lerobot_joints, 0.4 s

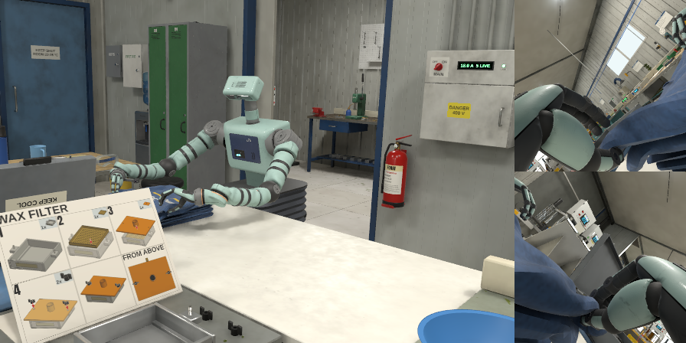R joints 58 28 -11 57 115 -47 -56, 739 -143 894, 50 55 -68, 46 49 74, 1, tips 13 29 106, 19 42 106, 4 43 106. L joints 57 28 0 57 111 -57 -53, 738 188 899, 50 -53 -68, -47 50 -73, 26, tips 12 -20 104, 18 -59 105, 3 -59 105. Torso joints 175. Base. Camera 1838 1620 1386, -73 -66 -19, -67 74 3
{"right_j1.pos": 57.9, "right_j2.pos": 28.4, "right_j3.pos": -10.8, "right_j4.pos": 57.3, "right_j5.pos": 115.0, "right_j6.pos": -47.0, "right_j7.pos": -56.0, "right_grip.pos": 1, "right_thumb_x.pos": 13.0, "right_thumb_y.pos": 29.3, "right_thumb_z.pos": 105.7, "right_index_x.pos": 19.0, "right_index_y.pos": 42.3, "right_index_z.pos": 105.6, "right_middle_x.pos": 4.0, "right_middle_y.pos": 42.7, "right_middle_z.pos": 106.1, "left_j1.pos": 56.7, "left_j2.pos": 27.7, "left_j3.pos": 0.1, "left_j4.pos": 56.5, "left_j5.pos": 110.6, "left_j6.pos": -56.5, "left_j7.pos": -53.5, "left_grip.pos": 33, "left_thumb_x.pos": 12.5, "left_thumb_y.pos": -19.7, "left_thumb_z.pos": 104.0, "left_index_x.pos": 17.7, "left_index_y.pos": -58.6, "left_index_z.pos": 105.1, "left_middle_x.pos": 3.3, "left_middle_y.pos": -58.7, "left_middle_z.pos": 105.2, "t1.pos": 175.1, "forward.pos": 0.0, "left.pos": 0.0, "turn_left.pos": 0.0}

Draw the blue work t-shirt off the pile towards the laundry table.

{"right_j1.pos": 57.9, "right_j2.pos": 28.4, "right_j3.pos": -10.8, "right_j4.pos": 57.3, "right_j5.pos": 115.0, "right_j6.pos": -47.0, "right_j7.pos": -56.0, "right_grip.pos": 0, "right_thumb_x.pos": 14.8, "right_thumb_y.pos": 53.7, "right_thumb_z.pos": 95.8, "right_index_x.pos": 15.5, "right_index_y.pos": 26.1, "right_index_z.pos": 97.7, "right_middle_x.pos": 4.4, "right_middle_y.pos": 34.2, "right_middle_z.pos": 101.5, "left_j1.pos": 56.1, "left_j2.pos": 27.5, "left_j3.pos": -0.1, "left_j4.pos": 57.4, "left_j5.pos": 110.2, "left_j6.pos": -56.0, "left_j7.pos": -53.3, "left_grip.pos": 28, "left_thumb_x.pos": 12.5, "left_thumb_y.pos": -22.7, "left_thumb_z.pos": 104.0, "left_index_x.pos": 17.7, "left_index_y.pos": -57.5, "left_index_z.pos": 105.1, "left_middle_x.pos": 3.3, "left_middle_y.pos": -57.7, "left_middle_z.pos": 105.2, "t1.pos": 175.1, "forward.pos": 0.3, "left.pos": 0.0, "turn_left.pos": 0.0}
